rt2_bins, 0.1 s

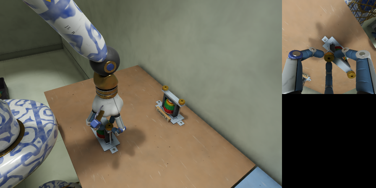R 370 -111 950, -1 -1 -100, -26 97 0, 30, tips 0 -23 132, 20 12 132, -20 11 132. Base. Camera 216 -487 1430, 45 63 -64, 84 -54 6

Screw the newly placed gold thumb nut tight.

0 128 128 128 128 128 129 200 128 128 128 128 128 128 128 128 128 128 128 128
